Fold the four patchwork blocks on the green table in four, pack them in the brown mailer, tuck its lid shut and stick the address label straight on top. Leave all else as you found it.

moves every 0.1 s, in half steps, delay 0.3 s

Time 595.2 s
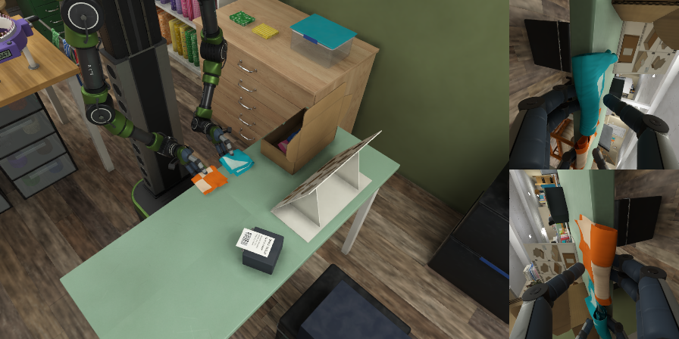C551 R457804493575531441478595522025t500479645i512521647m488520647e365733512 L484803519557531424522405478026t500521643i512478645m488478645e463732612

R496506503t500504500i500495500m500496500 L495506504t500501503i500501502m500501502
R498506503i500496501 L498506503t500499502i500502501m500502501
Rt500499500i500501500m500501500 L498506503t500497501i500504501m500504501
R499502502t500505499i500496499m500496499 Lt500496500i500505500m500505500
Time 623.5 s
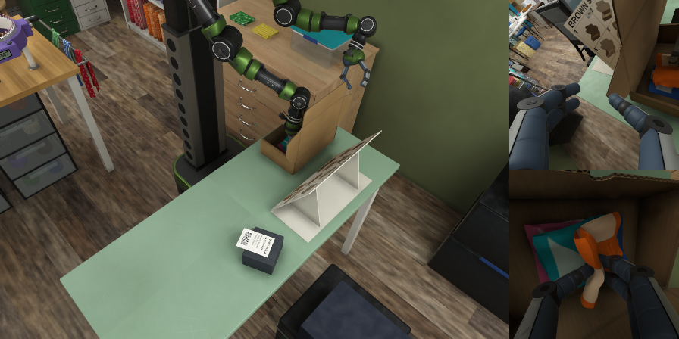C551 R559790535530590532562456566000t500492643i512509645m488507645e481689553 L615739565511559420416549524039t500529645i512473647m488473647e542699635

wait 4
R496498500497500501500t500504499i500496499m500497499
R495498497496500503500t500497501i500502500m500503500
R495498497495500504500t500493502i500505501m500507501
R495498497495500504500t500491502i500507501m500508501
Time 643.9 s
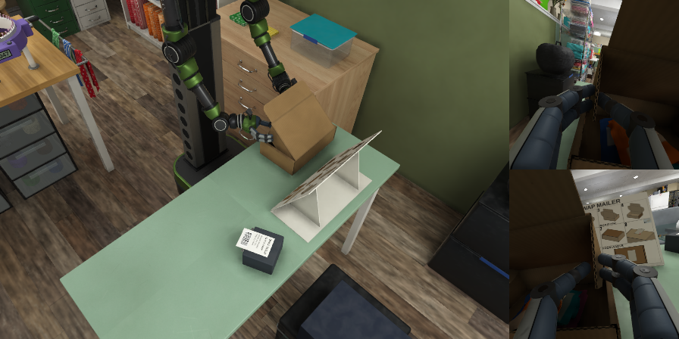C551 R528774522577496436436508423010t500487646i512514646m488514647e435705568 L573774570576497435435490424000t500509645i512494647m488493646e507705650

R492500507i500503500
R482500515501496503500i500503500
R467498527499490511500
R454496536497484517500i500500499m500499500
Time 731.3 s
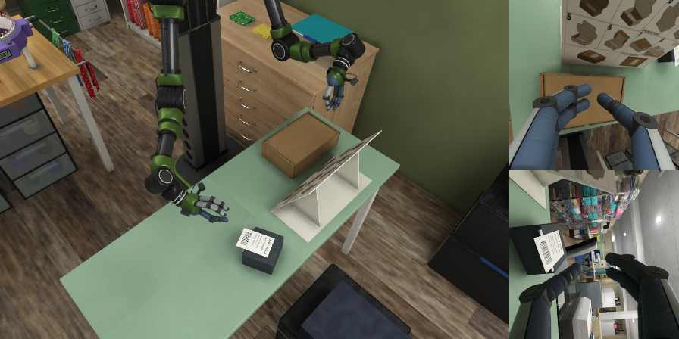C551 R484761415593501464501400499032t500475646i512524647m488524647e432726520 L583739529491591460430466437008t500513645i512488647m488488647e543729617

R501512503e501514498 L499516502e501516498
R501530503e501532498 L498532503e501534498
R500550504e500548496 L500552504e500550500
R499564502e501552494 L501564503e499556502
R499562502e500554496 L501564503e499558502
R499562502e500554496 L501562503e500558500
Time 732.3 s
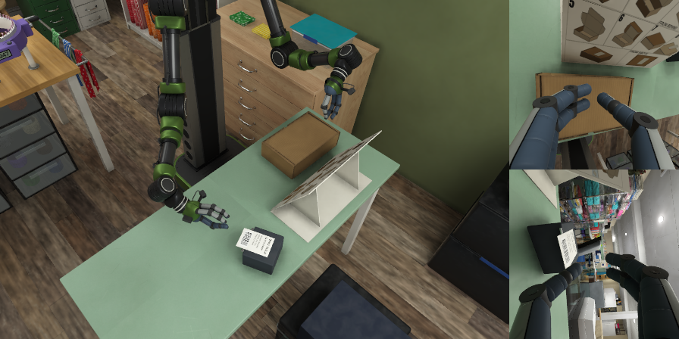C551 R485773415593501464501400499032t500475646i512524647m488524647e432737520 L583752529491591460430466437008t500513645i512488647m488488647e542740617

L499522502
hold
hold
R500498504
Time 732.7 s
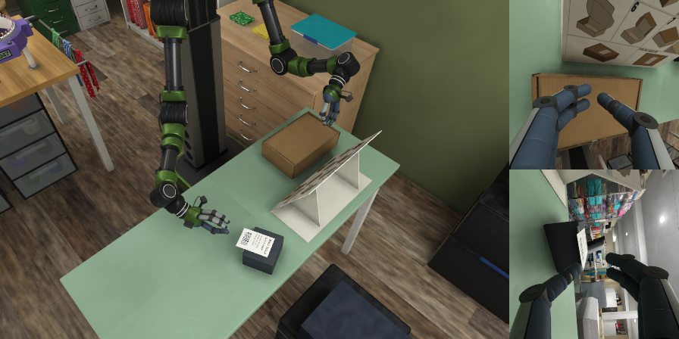C551 R485781415593501464501400499032t500475646i512524647m488524647e432746520 L583760529491591460430466437008t500513645i512488647m488488647e542749617

hold
hold
R508504502498500499500
R516512500
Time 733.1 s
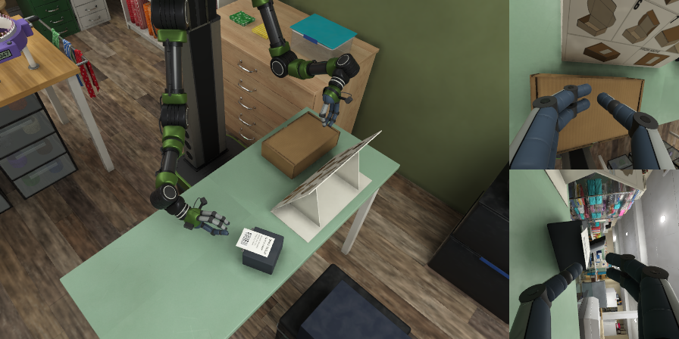C551 R484783415593501464501400499032t500475646i512524647m488524647e432748520 L583761529491591460430466437008t500513645i512488647m488488647e543751617

R527518497t500504499i500497500m500497500
R536520493498500499500t500503500
R543520489t500506498i500496499m500495499
R546516487t500502500i500497500m500497500
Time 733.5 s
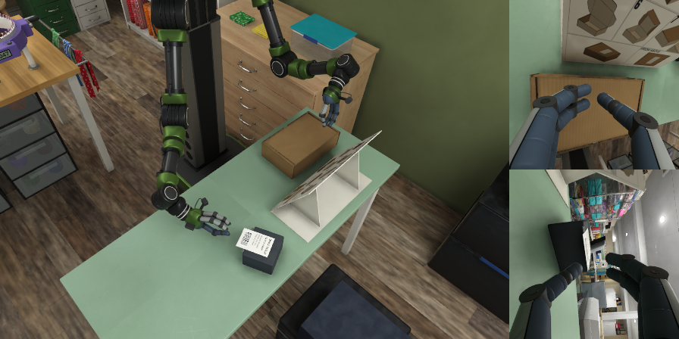C551 R486784415593500464500400500032t500475646i512524647m488524647e432748520 L583761529491591460430466437008t500513645i512488647m488488647e543751617

R548510483t500503499i500497499m500497499
R550504484t500508497i500493498m500494498
R542500487t500501500i500499500m500499500
R533498491t500506498i500495499m500494499
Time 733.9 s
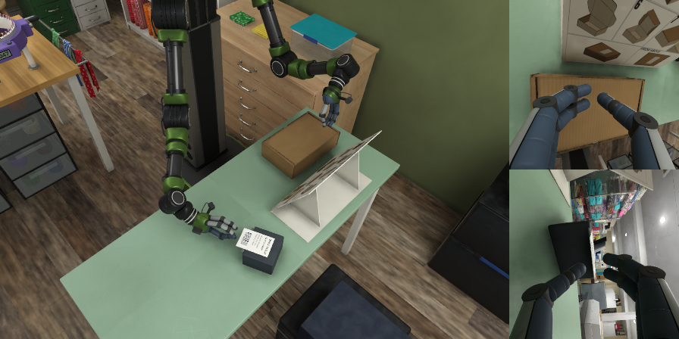C551 R492787413593500464500400500023t500480645i512520646m488520646e435746516 L583761529491591460430466437008t500513645i512488647m488488647e543751617

R519498495t500498502i500501501m500501501
Rt500506499i500495499m500495499
R503498502t500496502i500503501m500503501
Rm500503501
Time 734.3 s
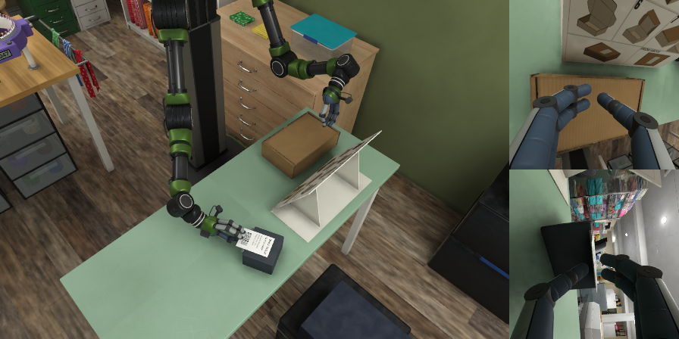C551 R499788410593500464500400500014t500485643i512516645m488515645e438743512 L583761529491591460430466437008t500513645i512488647m488488647e543751617

hold
hold
Rt500504501i500496501m500496501
hold
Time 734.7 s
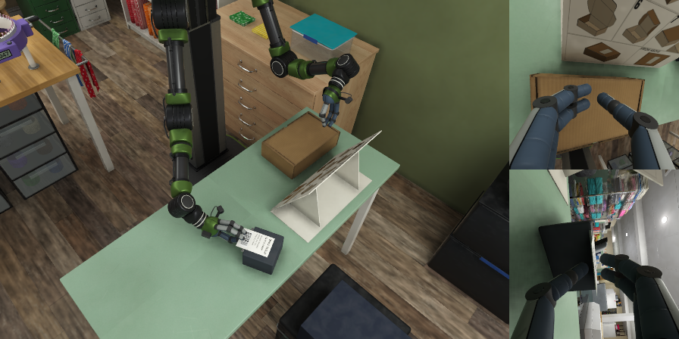C551 R500788410593500464500400500018t500483645i512517646m488517646e438742511 L583761529491591460430466437008t500513645i512488647m488488647e543751617

Rt500505500m500495500
Rt500506500i500494500m500494500
Rt500506500i500494500m500494500
Rt500505500i500494500m500494500
Rt500506500i500494500m500494500
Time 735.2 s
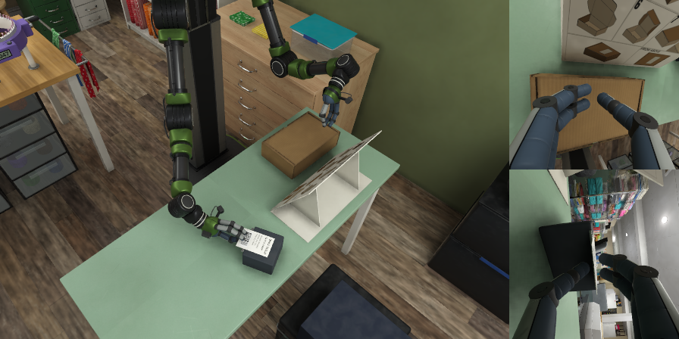C551 R500788410593500464500400500012t500486646i512514647m488514647e438742511 L583761529491591460430466437008t500513645i512488647m488488647e543751617

Rt500502499i500498499m500498499
Rt500505498i500496498m500495498
Rt500510495i500492496m500492496
Rt500513493i500490495m500490495
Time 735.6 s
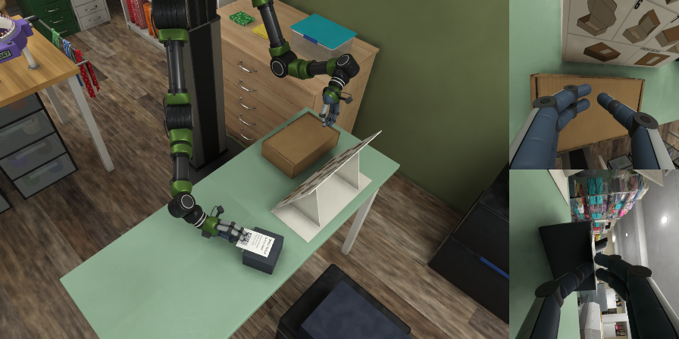C551 R500788410593500464500400500000t500492646i512508647m488508647e438742511 L583761529491591460430466437008t500513645i512488647m488488647e543751617

Rt500512494
Rt500512494i500490496m500490496
hold
hold
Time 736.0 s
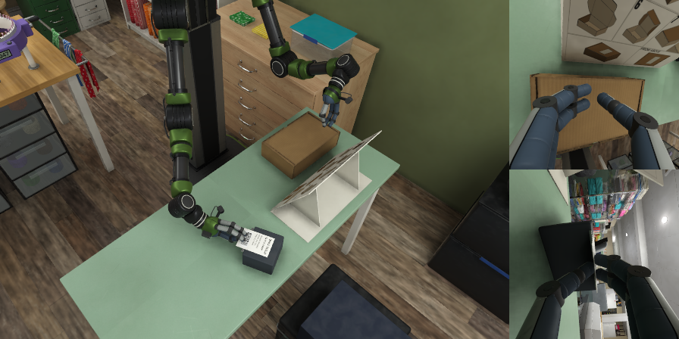C551 R500788410593500464500400500000t500493645i512507646m488507647e438742511 L583761529491591460430466437008t500513645i512488647m488488647e543751617

R495496504
R494494506
R492492507
R489490508
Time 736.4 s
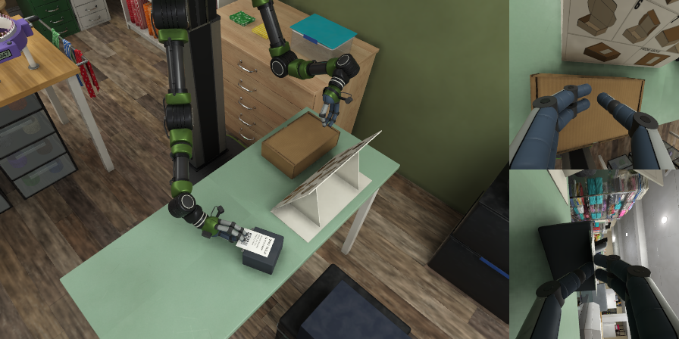C551 R500788410593500464500400500000t500494645i512507646m488507647e438742511 L583761529491591460430466437008t500513645i512488647m488488647e543751617

R486488508
R483486509
R503496502
hold
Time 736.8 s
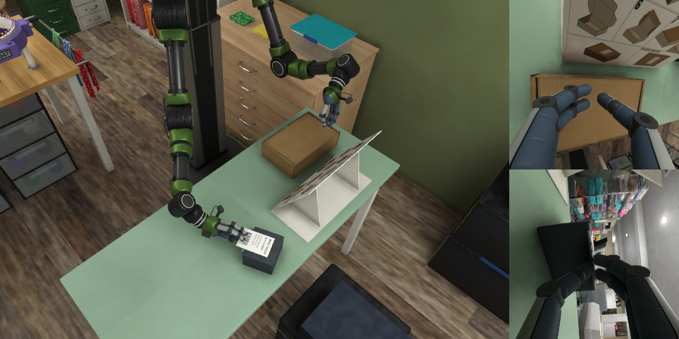C551 R500787410593500464500400500000t500494645i512507646m488506647e438743512 L583761529491591460430466437008t500513645i512488647m488488647e543751617

hold
hold
hold
hold
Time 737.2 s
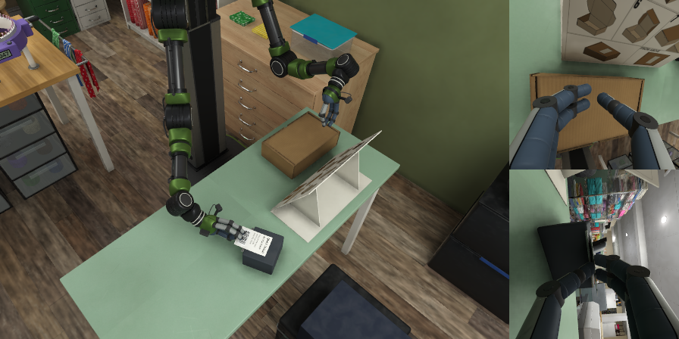C551 R499786410593500464500400500000t500494645i512507646m488506647e438743513 L583761529491591460430466437008t500513645i512488647m488488647e543751617

Rt500515492i500487494m500486493
R502494501501500503500t500516492
R503490499503500506500i500486493
R504484500504500509500m500485493
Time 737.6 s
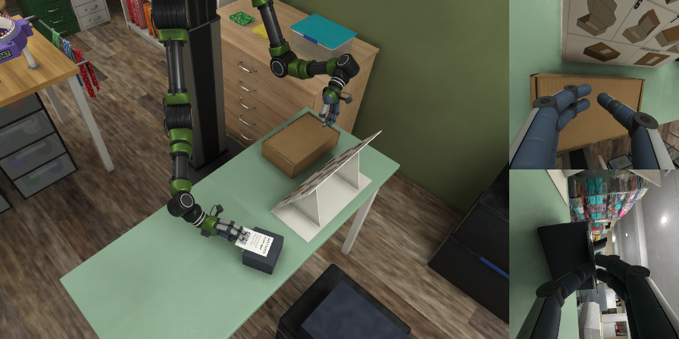C551 R499787410593500464500400500000t500494644i512507646m488506647e438743512 L583761529491591460430466437008t500513645i512488647m488488647e543751617

R504480500505500512500
R505480498505500512500
R505480498505500512500
R505480498505500512500
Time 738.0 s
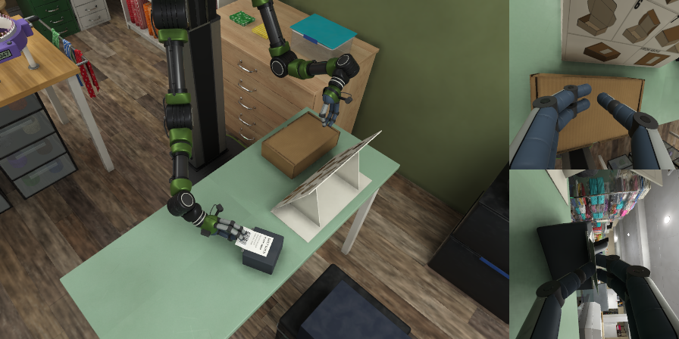C551 R499786410593503464503400499000t500494644i512506646m488506646e438743513 L583761529491591460430466437008t500513645i512488647m488488647e543751617

R504480500504500514500
R502480501504500514500
R501482503503500511500
R501486503
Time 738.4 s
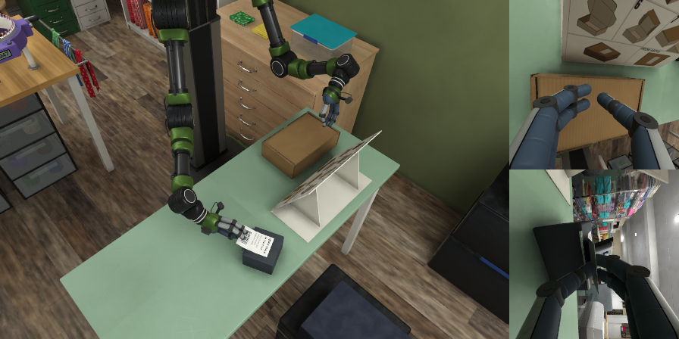C551 R500784410593510465509400496000t500494644i512506646m488506646e439743513 L583761529491591460430466437008t500513645i512488647m488488647e543751617

hold
hold
hold
R501494503
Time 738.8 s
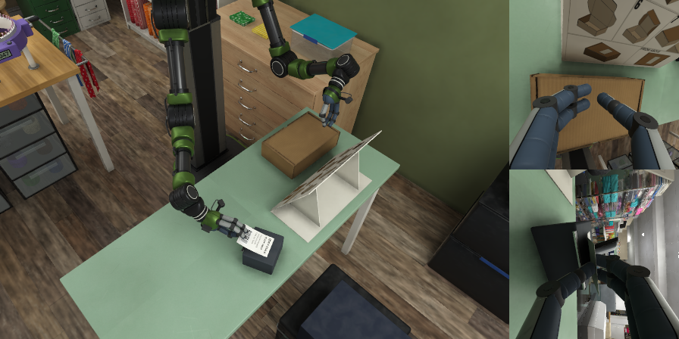C551 R500781409592516465515401494000t500494644i512506646m488506646e440743513 L583761529491591460430466437008t500513645i512488647m488488647e543751617

R501490503
R501486503
R503484502
R503484502
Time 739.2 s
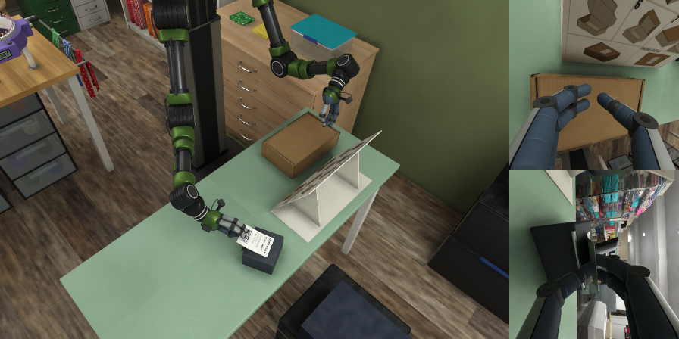C551 R501781409592517465516401494000t500494644i512506646m488506646e440743513 L583761529491591460430466437008t500513645i512488647m488488647e543751617

R503482502
R502482501499500497500
R501482503
R501482503
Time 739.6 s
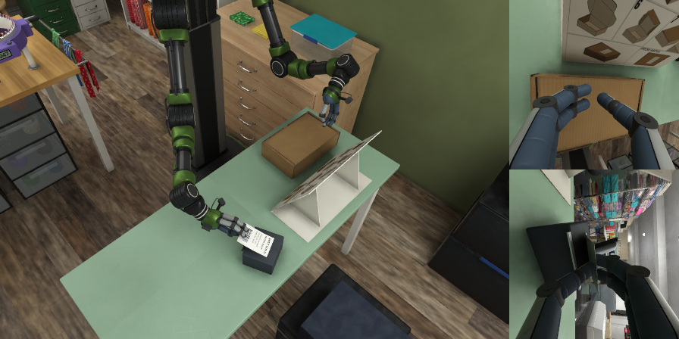C551 R501779409592517465516401494000t500494644i512506646m488506646e440743513 L583761529491591460430466437008t500513645i512488647m488488647e543751617

R501482503499500497500
R501482503
R501482503497500496500
R499482502
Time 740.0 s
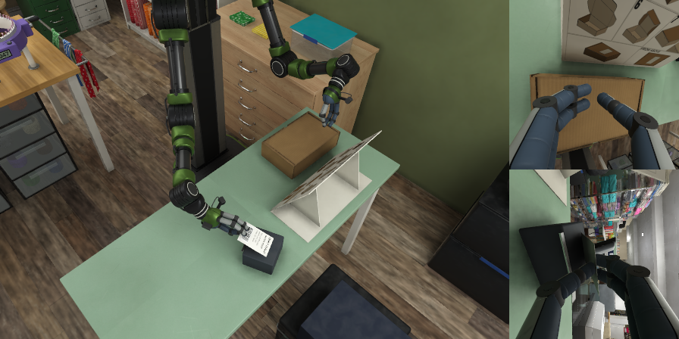C551 R501777409592516465515401494000t500494644i512506646m488506646e440743513 L583761529491591460430466437008t500513645i512488647m488488647e543751617

R498482503497500496500
R498482503
R500482504499500497500
R501482503499500497500
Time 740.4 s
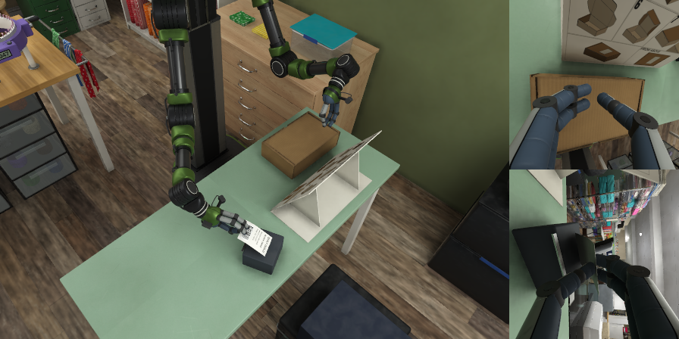C551 R501774409592514465513401495000t500494644i512506646m488506646e440744514 L583761529491591460430466437008t500513645i512488647m488488647e543751617

R501482503499500497500
R499482502497500496500
R499484502
R499486502
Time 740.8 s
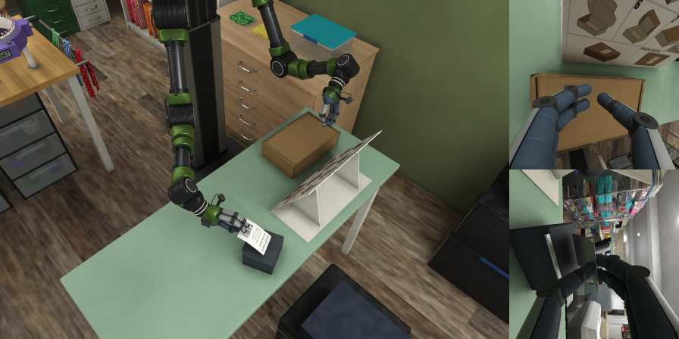C551 R501772409593513465512401496000t500494644i512506646m488506646e439744514 L583761529491591460430466437008t500513645i512488647m488488647e543751617

R501490503499500497500
hold
hold
R498496503
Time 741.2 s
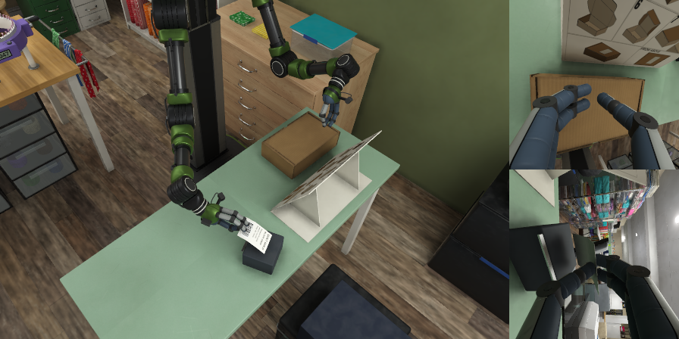C551 R501769409593511464510401496000t500494644i512506646m488506646e439744514 L583761529491591460430466437008t500513645i512488647m488488647e543751617

hold
Lt500501500i500499499m500500499
R492488514500502500500 L499498502503500499500m500500499
R483474527500504500500 L497498501507500499500t500503500i500498500m500498500
R474460547500508500500 L495500497513500498500t500502500
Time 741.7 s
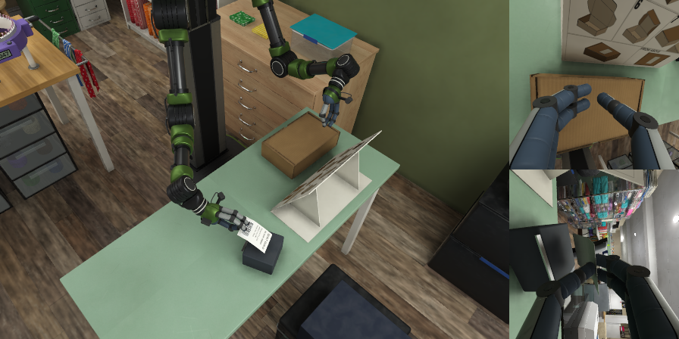C551 R501769409593510464509401496000t500494644i512506646m488506646e439744514 L583761529491591460430466437008t500513645i512488647m488488647e543751617

R468448562500512500500 L491500495516500495500t500503500i500497500m500497500
R473454572500512500500 L490500492520502493500m500497500
R486464575500512500500 L490498492522502494500t500502500i500497500m500497500
R504478575501512503500 L490500492524502495500t500502500i500497500m500497500
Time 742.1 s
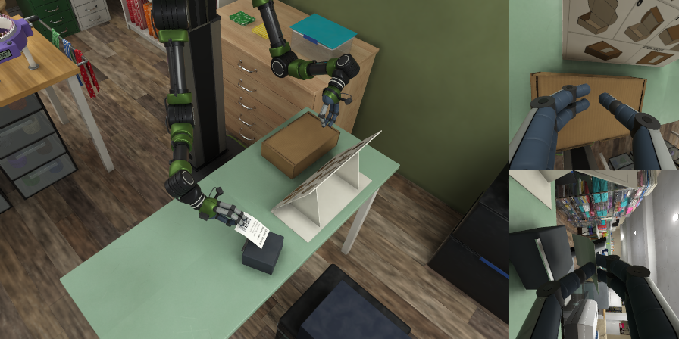C551 R498765413592510462510401496000t500494644i512506646m488506646e438747518 L583761528492593464430469436012t500515645i512486647m488486646e543751616

R516486578501512503500 L490500492522500494500t500503500i500497500m500497500
R527490584501512503500 L490502492524500495500t500503500i500497500m500497500
R534492590501510503500t500515493i500486493m500484492 L490498492522500494500t500503500m500497500
R541494594501510503500 L490498492522500494500t500503500i500497500m500497500
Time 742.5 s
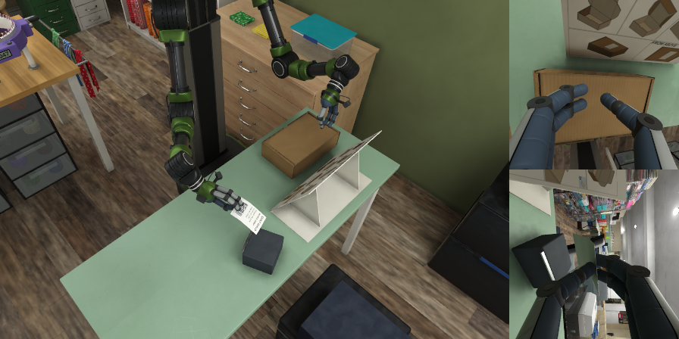C551 R496760424589512455510401495000t500494644i512506646m488506646e437754531 L581762527495597475429479433018t500518645i512483647m488483646e544749611

R548494598501510503500 L490500492522502494500t500503500i500497500m500497500
R552496600501512503500 L490500492522502494500
R553496603501512503500 L490500494522502494500t500502500i500498500m500498500
R554496604503512502500 L491498495517500494500
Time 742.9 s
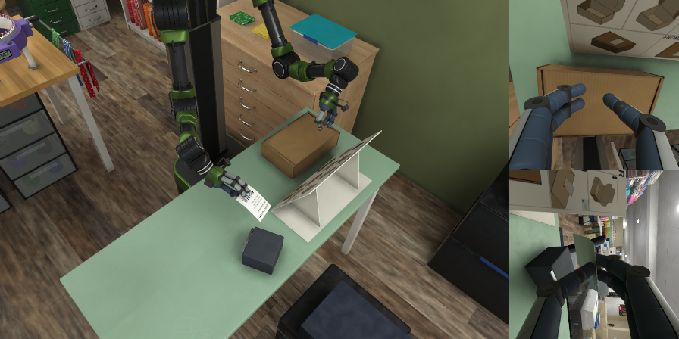C551 R502759438586514450512401493000t500494644i512506646m488506646e437759544 L580762526498599487428489431025t500521645i512480647m488480646e544746606

R554496604503512502500 L493500496514500496500i500499500
R552496600502510501500 L497498498508500498500
R550496599501510503500
R548498595501508503500
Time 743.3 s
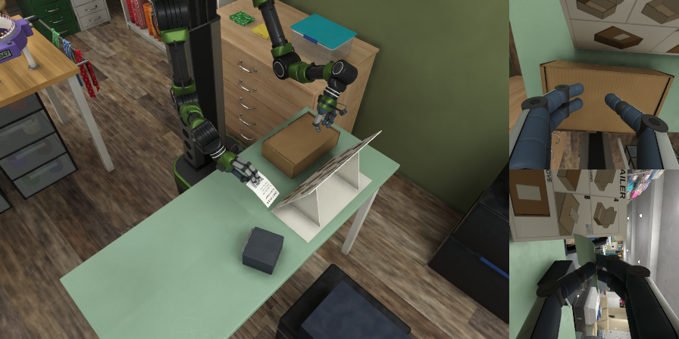C551 R510759454582516444513401491000t500494645i512506646m488506646e436761557 L579762525501600498427500431029t500524645i512478647m488478646e544743601

R546498594500508500500
R544498593500508500500
R544498593500508500500
R544500593500506500500
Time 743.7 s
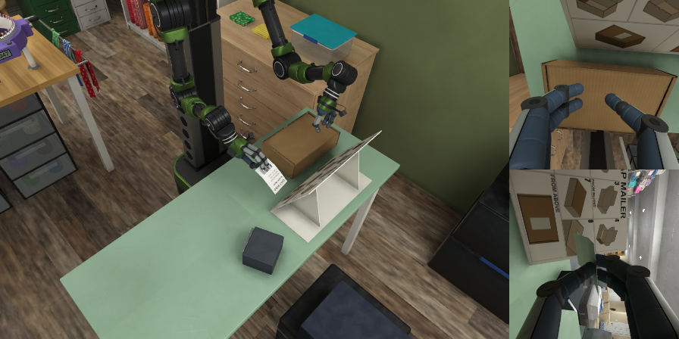C551 R518759469578518440514402489000t500494645i512506646m488506646e433762567 L578762524502600501427502431030t500524645i512477647m488477646e545742600

R545500592500506500500
R545500592498506499500
R547500593498508499500
R547502593500508500500
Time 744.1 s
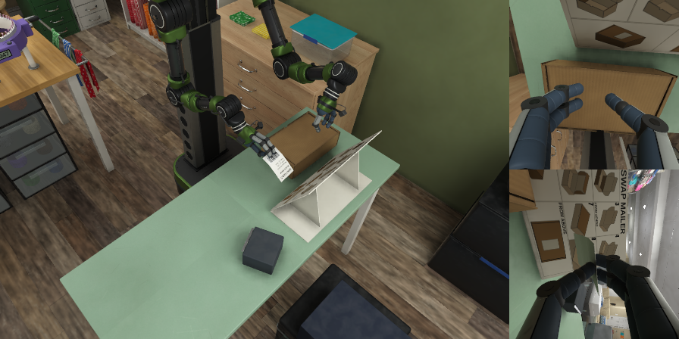C551 R525759483575518436514402489000t500494645i512506646m488506646e428762573 L578762524502600501427502431030t500524645i512477647m488477646e545742600

R547502593500506500500
R546502590500506500500
R546502590500506500500
R546504590500506500500
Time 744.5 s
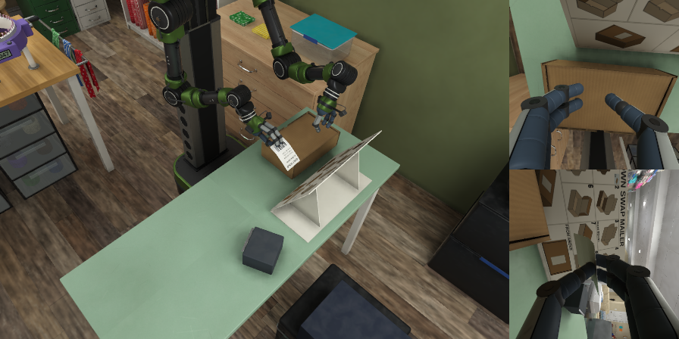C551 R533759498572517433513402488000t500494645i512506646m488506646e425762574 L578762524502600501427502431030t500524645i512477647m488477646e545742600

R548506591
R549510589500504500500
R548512586
R545516583
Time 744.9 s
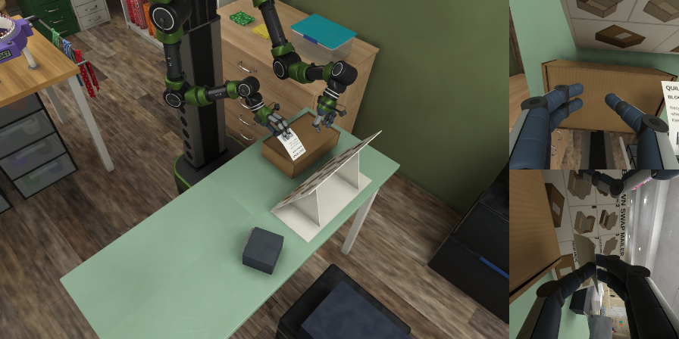C551 R540760512570518430513402488000t500494645i512506646m488506646e425762572 L579762524502600501427502431030t500524645i512477647m488477646e545742600

R542518576500502500500
R536518566
R530514553
R519510536
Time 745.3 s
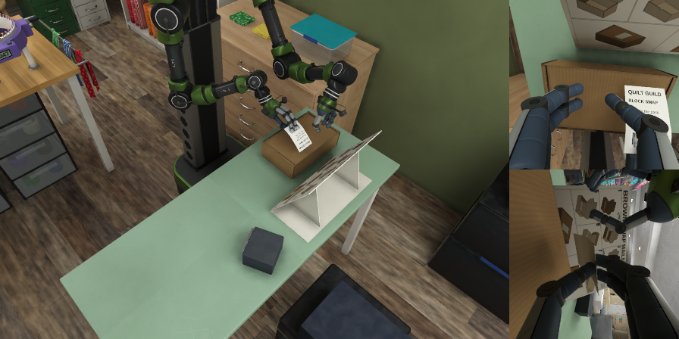C551 R548762525568517429512402488000t500494645i512506646m488506646e430762570 L579762524502600501427502431030t500524645i512477647m488477646e545742600

hold
hold
hold
hold
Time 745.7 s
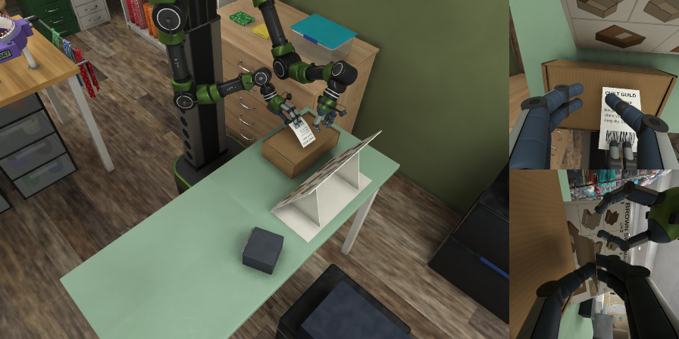C551 R553764533568517428513402488000t500494645i512506646m488506646e434762570 L579762524501600501427502431030t500524645i512477647m488477646e545742600

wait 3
R497500501
hold
hold
R497498501
hold
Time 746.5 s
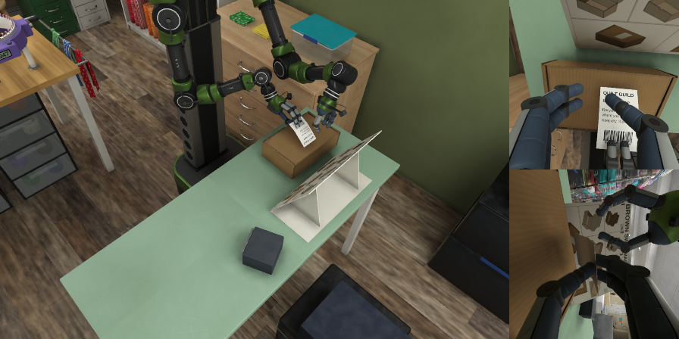C551 R553765533568518429513402488000t500494645i512506646m488506646e434762570 L579762524501600501427502431030t500524645i512477647m488477646e545742600

hold
R496502503 L491500500
R496508503 L484502496
R495516504 L474506493
R495522504 L468508491
R495524504 L466510490
R495526504 L466512490
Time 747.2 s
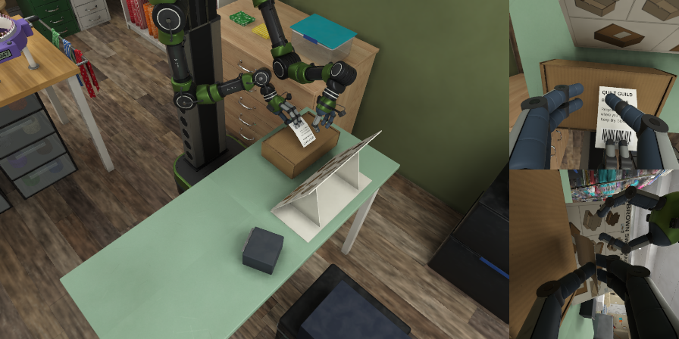C551 R552765534568518429513402488000t500494645i512506646m488506646e434762570 L577762524501600501427502431030t500524645i512477647m488477646e544742600

R495522504505500503500 L470514492
R494520503510500508500 L471516495
R493516505514502512500 L474518497
R493512505516500516500 L476520498
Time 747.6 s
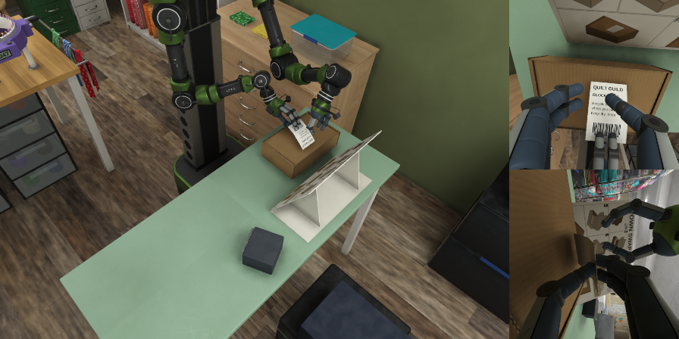C551 R552769534568518429513402488000t500494645i512506646m488506646e433762570 L572764522502600501427502431030t500524645i512477647m488477646e542743600

R494510506518500517500 L478522499
R496508507518500517500 L479526500
R497506505518500517500 L479530500
R496506503518500517500 L481532501
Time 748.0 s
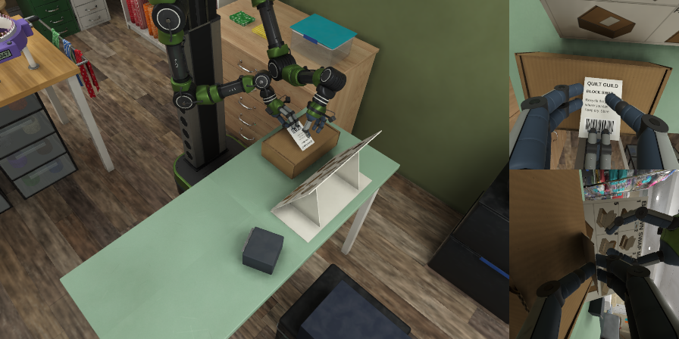C551 R551772535566527430519404480000t500494645i512506646m488506646e434762570 L569767521502600501427502431030t500524645i512477647m488477646e539745601

R497504501516500516500 L484532500
R499504502515500515500 L487530502
R499504502514500512500 L489528503
R499502502510500510500 L492522502
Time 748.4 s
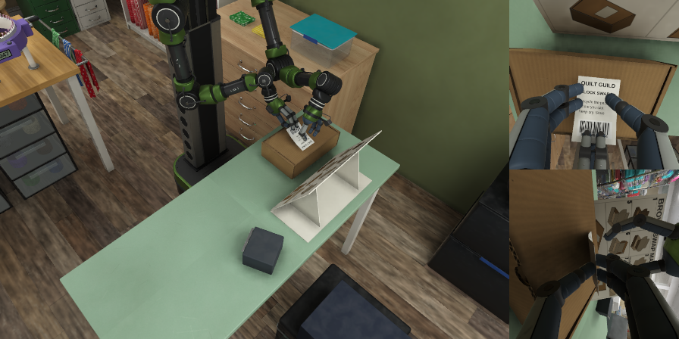C551 R551774535563540434528408471000t500494645i512506646m488506646e438762569 L566772521501600501427502431030t500524645i512477647m488477646e537747602

R499502502508500507500
L497506501
hold
hold
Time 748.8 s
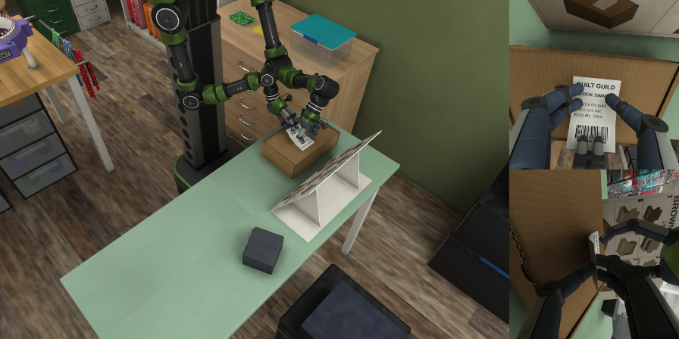C551 R551775535560549437534413465000t500494645i512506646m488506646e442762569 L564777521502600501427502431030t500524645i512477647m488477646e535748604

hold
hold
L499502502
L500504500
L501508498
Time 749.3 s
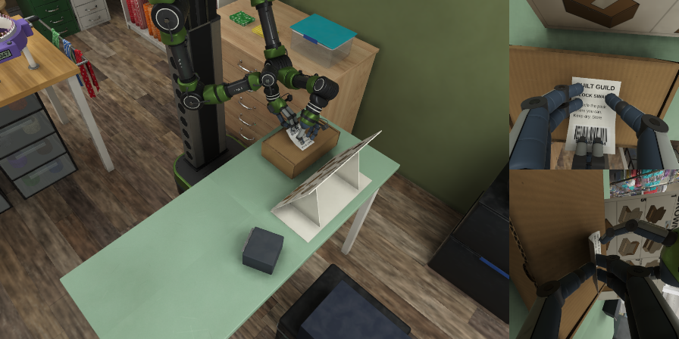C551 R551775535560550437535413464000t500494645i512506646m488506646e443762569 L564777521501600501427502431030t500524645i512477647m488477646e535748604

L504510497
L504512497
L501514498
L500514500
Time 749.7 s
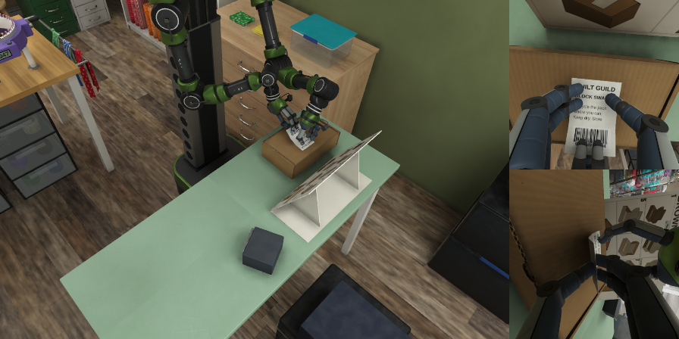C551 R551775535560550437535413464000t500494645i512506646m488506646e443762569 L564778521501600501427502431030t500524645i512477647m488477646e535748604

L497514501
L497512501
L499512502
L499498502
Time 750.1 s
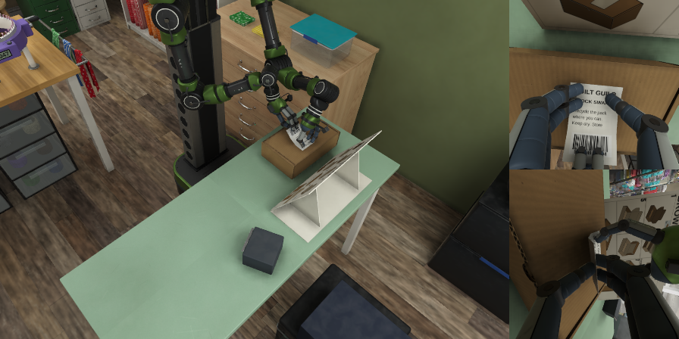C551 R551775535560550437535413464000t500494645i512506646m488506646e443762569 L565781521501600501427502431030t500524645i512477647m488477646e535748604

hold
Lt500502501
hold
hold
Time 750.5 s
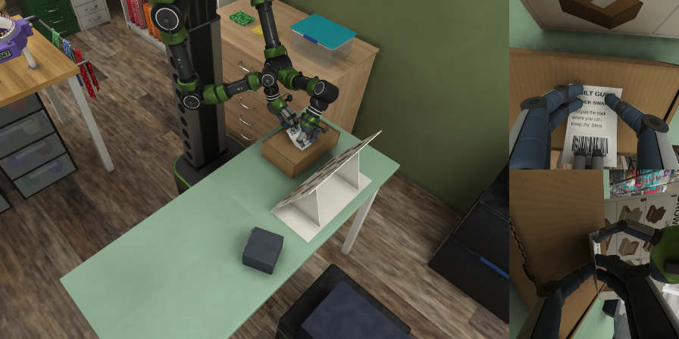C551 R551775535560550437535413464000t500494645i512506646m488506646e443762569 L565781521501600501427502431029t500523645i512477647m488477646e535748604

hold
L499500502
L499504502
Rt500514493i500485493m500483491 L499506502
L499510502
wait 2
Lt500502501
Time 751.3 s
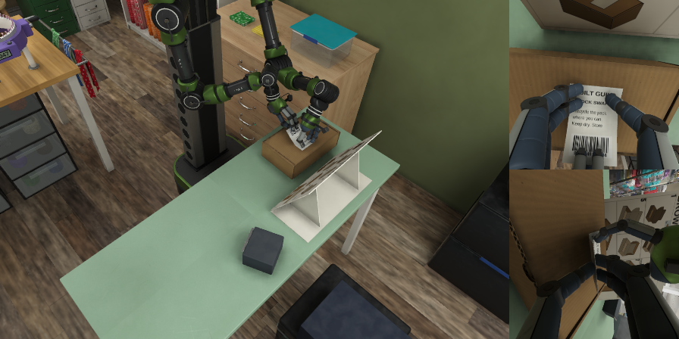C551 R551775535560550437535413464000t500494645i512506646m488506646e443762569 L565781521501600501427502431030t500524645i512477647m488477646e535748604

L499508502
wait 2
Rt500510495i500490495m500488494
Rt500503499i500497499m500496499 Lt500503501
Rt500499500i500501500m500501500
Rt500498500i500502500m500502500
Rt500497500i500503500m500504500
Rt500495500i500505500m500505500
